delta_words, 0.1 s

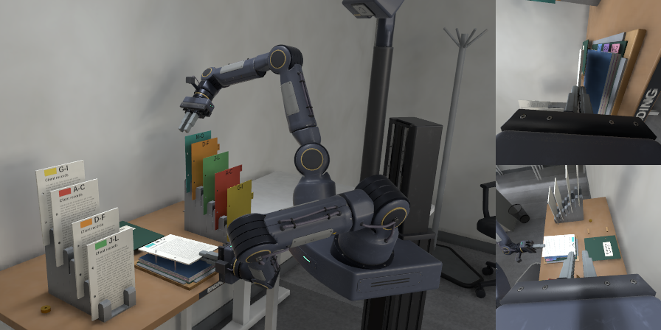R -205 340 1663, -38 71 -59, -82 3 57, 14. L -108 673 1363, -83 6 56, 5 100 -3, 3. Base. Camera 746, 1 27 96, 100 -4 0

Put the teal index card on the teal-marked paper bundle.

R right 17 down 1 away 49 tipaway 0 L right 0 tipaway 0 close 3 B500500500
